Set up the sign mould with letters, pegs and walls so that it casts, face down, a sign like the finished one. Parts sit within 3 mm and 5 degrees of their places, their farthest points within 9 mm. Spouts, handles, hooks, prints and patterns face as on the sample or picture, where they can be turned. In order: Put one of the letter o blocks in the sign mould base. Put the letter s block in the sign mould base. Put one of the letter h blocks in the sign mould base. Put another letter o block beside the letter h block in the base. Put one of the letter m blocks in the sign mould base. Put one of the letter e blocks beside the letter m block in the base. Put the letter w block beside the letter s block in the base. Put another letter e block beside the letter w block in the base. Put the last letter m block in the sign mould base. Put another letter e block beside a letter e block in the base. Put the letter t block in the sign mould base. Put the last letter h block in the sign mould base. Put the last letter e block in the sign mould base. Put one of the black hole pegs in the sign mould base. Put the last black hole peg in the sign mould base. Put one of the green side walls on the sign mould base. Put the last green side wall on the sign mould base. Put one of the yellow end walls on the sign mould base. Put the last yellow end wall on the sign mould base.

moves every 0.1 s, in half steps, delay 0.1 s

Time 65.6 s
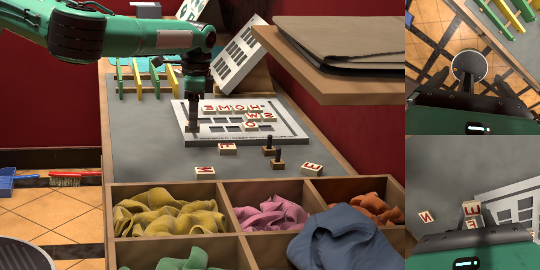C522 R502641630500600500497500600041e446570556 L396591735499600500564500423110e361546820

R573498608502490499500e577516607
R571500609501490498500
R570498605501490498500
R562502592499492498500
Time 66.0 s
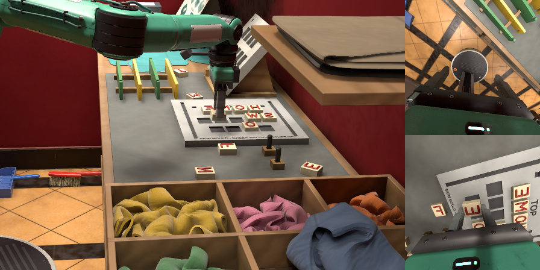C522 R518641653500600500489500599041e462574579 L396591735499600500564500423110e361546820

R551508577499494498500
R528514546501496498500
R509518516
R500514500
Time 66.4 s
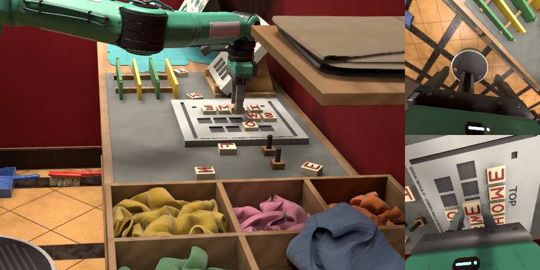C522 R529643670500600500484500599041e470576597 L396591735499600500564500423110e361546820

R497504497500500500500
R498498499
hold
hold
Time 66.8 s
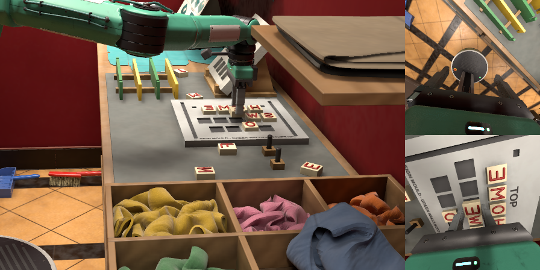C522 R530645670500600500484500599041e470577598 L396591735499600500564500423110e361546820

hold
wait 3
R498506501
R498514499501500502500
R498516499
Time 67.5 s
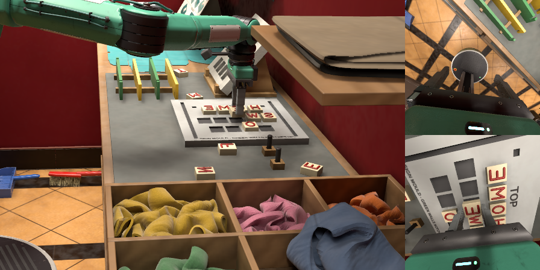C522 R530645670500600500484500599041e470577598 L396591735499600500564500423110e361546820

R498512501
R498512501
R498510501
hold
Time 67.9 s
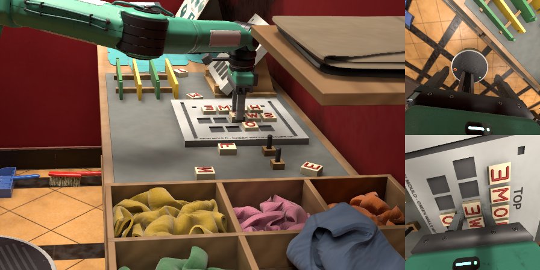C522 R530649669499600500484500599041e470579598 L396591735499600500564500423110e361546820

hold
R496498501
hold
hold
hold
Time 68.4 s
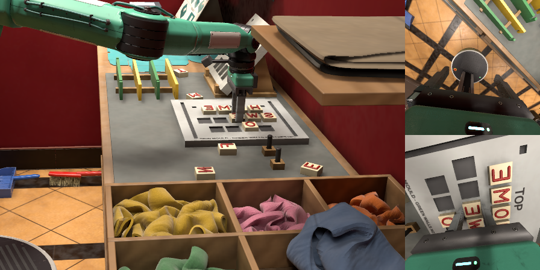C522 R530650670499600500484500599041e470579598 L396591735499600500564500423110e361546820

R498498501
hold
hold
R498498501500500500515
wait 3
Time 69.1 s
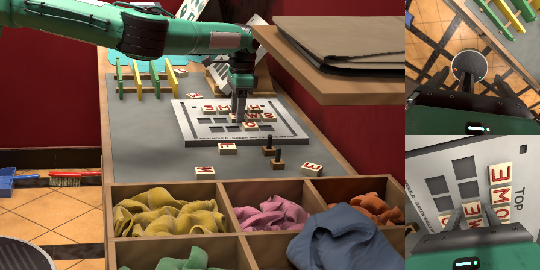C522 R530650670499600500484500599056e470579599 L396591735499600500564500423110e361546820

R495486504
R494466508500498500500
R483458528500494500493
R467466558500488500500
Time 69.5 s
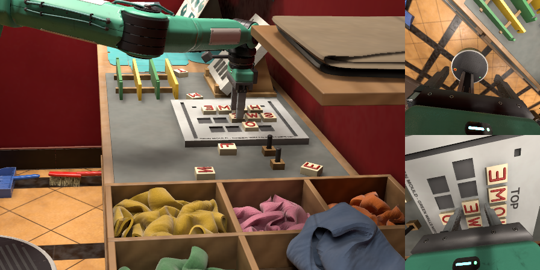C522 R529646671499600500483500598056e470578599 L396591735499600500564500423110e361546820

R451480583500484500500
R443490598499482498500
R439498605499480498500
R439498605500478500500
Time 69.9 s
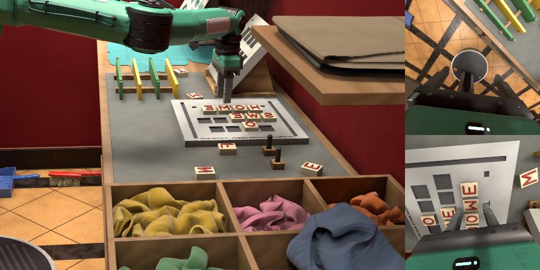C522 R519643689500600500471500596049e472577606 L396591735499600500564500423110e361546820

R441498605500478500500e508502579
R440500603500480500500e507498581
R446504593502482499500e503504576
R454510578502484499500
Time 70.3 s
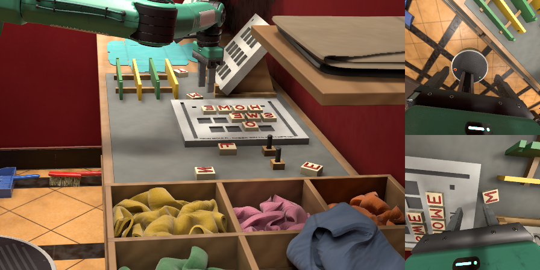C522 R505644714500600500455500589049e474578625 L396591735499600500564500423110e361546820

R469512553502490499500
R484520523500496500500
R495514506
R498506499
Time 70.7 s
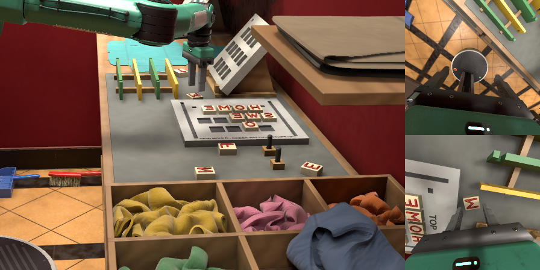C522 R501647721500600500451500587049e474579631 L396591735499600499564500423110e361546820

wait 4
R499498498
hold
R499498498
hold
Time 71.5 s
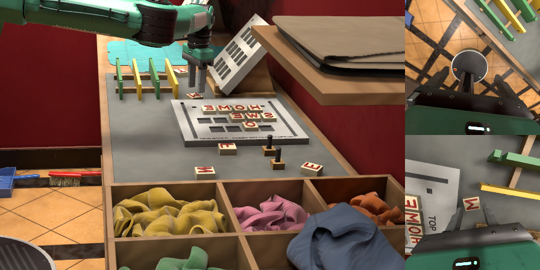C522 R501647721500600500451500587049e474580631 L396591735499600500564500423110e361546820

hold
R499510498
R499524498500498500500
R498530499
R498524499500500500460
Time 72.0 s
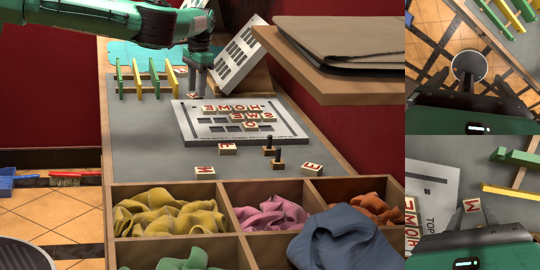C522 R502651720500600500450500587049e474581632 L396591735499600500564500423110e361546820

R498514499500500500460
R498502499500500500460
R498502499500500500490
R498498501500500500490
R498476499500500500490
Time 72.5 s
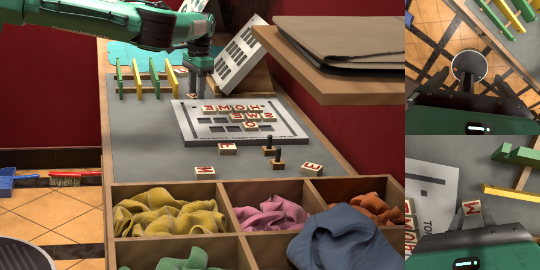C522 R502653720500600500450500587041e473583632 L395591735499600500564500423110e361546820

R499454496502506499500
R504444484502524499500
R510452468500544500500
R513464459498558501500
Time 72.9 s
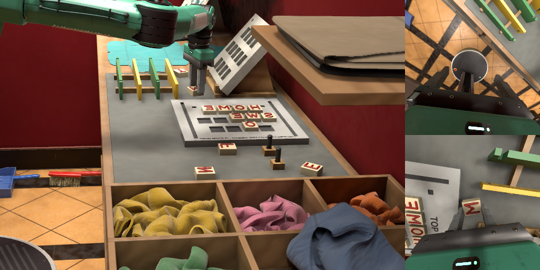C522 R502645718500600501461500592041e474578628 L396591735499600499564500423110e361546820

R514480454498566501500
R514490454500568500500
R515494452500568500500
R515496452500568500500
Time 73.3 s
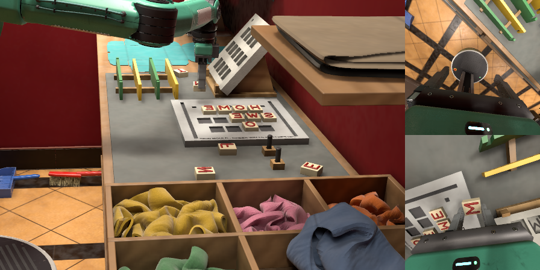C522 R506641709500600500509500600041e474578619 L396591735499600499564500423110e361546820

R513498452500568500500
R513498452498570501500
R514498454498568501500
R516496454499568498500
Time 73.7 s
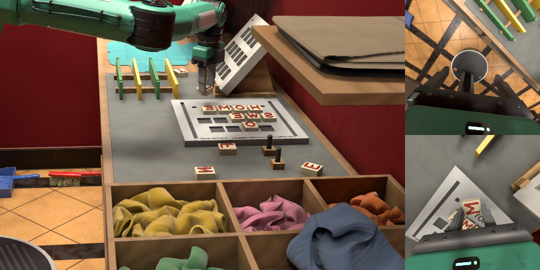C522 R509641700500600500551500586041e473578613 L396591735499600500564500423110e361546820

R514496454499568498500
R515498452500570500500
R513498452500568500500
R514498454500568500500
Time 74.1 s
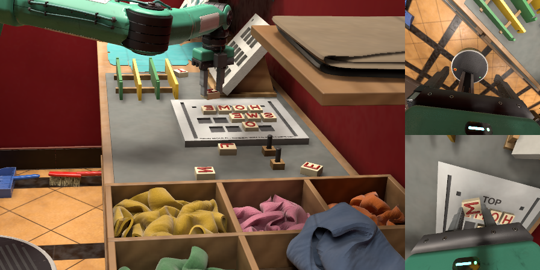C522 R513641690500600500587500549041e472578605 L396591735499600500564500423110e361546820

R514498454500568500500e495494474
R514498454498568501500
R515496452498568499500
R514496454499568498500
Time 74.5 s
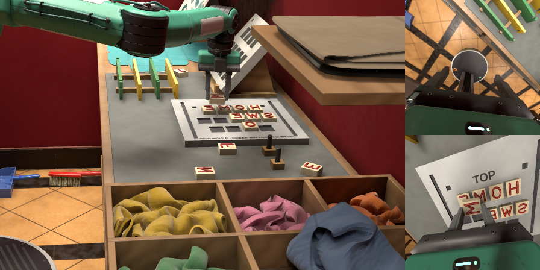C522 R517641678500600500600500494041e470577596 L396591735499600500564500423110e361546820

R514496454500570500500
R514498454500570500500
R514498454500568500500
R513498452499568498500
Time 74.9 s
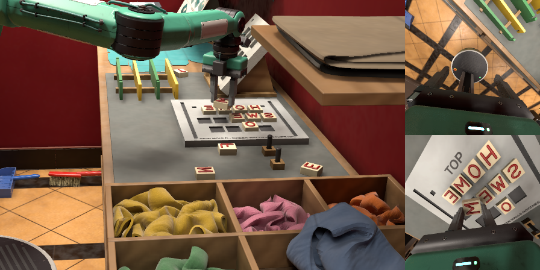C522 R520641670500600500587500451041e468577591 L396591735499600500564500423110e361546820

R514496454499568498500
R514498454500568500500
R514500454500568500500
R513504459498560501500
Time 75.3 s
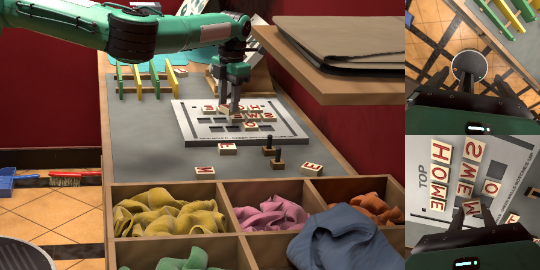C522 R523641660500600500552500415041e465578585 L396591735499600500564500423110e361546820

R510506468498548501500
R505512480499530498500
R500516492499514498500
R498510499500504500500
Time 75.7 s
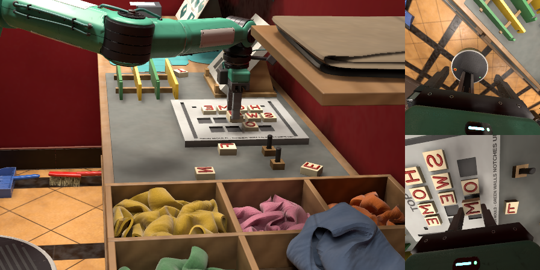C522 R526643652500600500518500402041e464578582 L396591735499600500564500423110e361546820

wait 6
R496496501
hold
hold
hold
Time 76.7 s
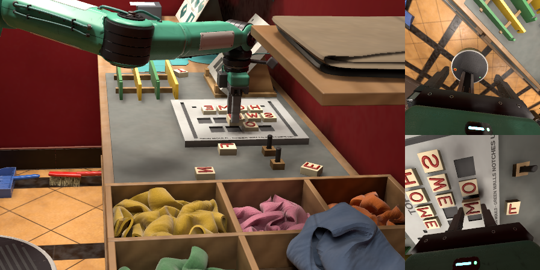C522 R526645652500600500517500401041e464579582 L396591735499600500564500423110e361546820

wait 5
R496508501
R494518502499500498500
R496520501
R498514501
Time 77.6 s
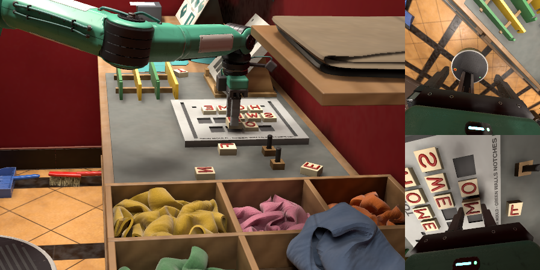C522 R525647652501600500517500401041e463580582 L396591735499600500564500423110e361546820

R498512501e502502506
R496510501e504496507
R496504501e504498507
Re501504504
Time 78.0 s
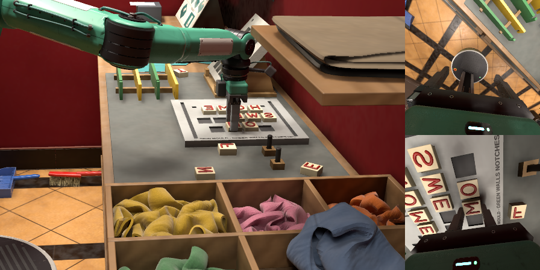C522 R525650652501600500517500401041e464580583 L396591735499600500564500423110e361546820

R498500501
R498500501500500500500
R498498501
hold
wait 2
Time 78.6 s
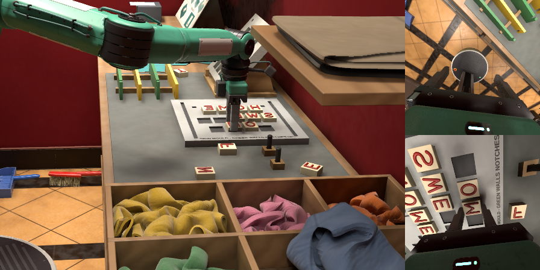C522 R525650652501600500517500401041e464580582 L396591735499600500564500423110e361546820

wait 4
R498496501500500500515
hold
hold
R496498501
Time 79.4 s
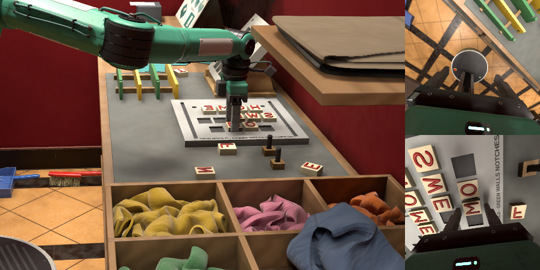C522 R526650652501600500517500401056e464580582 L396591735499600500564500423110e361546820

hold
R498482501
R498458501
R498432501
R496416501
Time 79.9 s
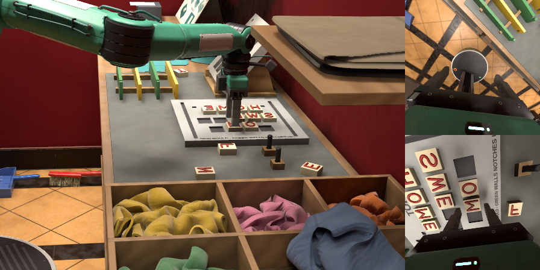C522 R526645652501600500517500401056e463579582 L396591735499600500564500423110e361546820

R492410500
R485408500500500500524
R457420496
R419440488
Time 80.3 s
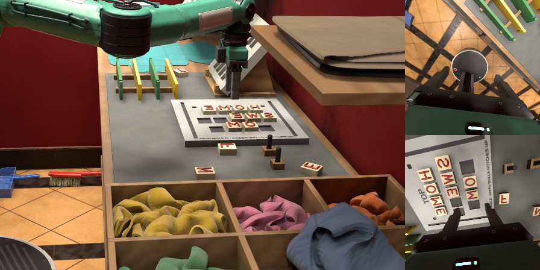C522 R523626652501600500517500401070e463573580 L396591735499600500564500423110e361546820

R391460482
R376474480
R374484480
R378486481e460484449
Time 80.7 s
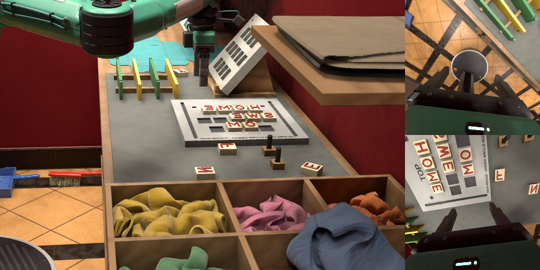C522 R500619648502600500517500401080e455570567 L396591735499600500564500423110e361546820

R396488484e465486458
R422492489
R455496494
R481498499
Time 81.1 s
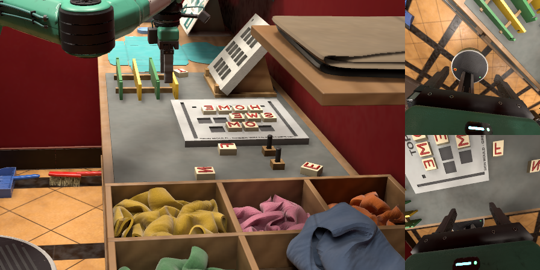C522 R481617645502600500517500401080e447568558 L396591735499600500564500423110e361546820

hold
hold
hold
B503496504
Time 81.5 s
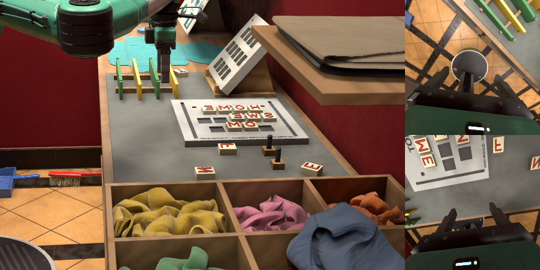C522 R480617645501600500516500401080e447568557 L396591735499600500564500423110e361546820

B512486514
B523475527
B530468535
B531467535
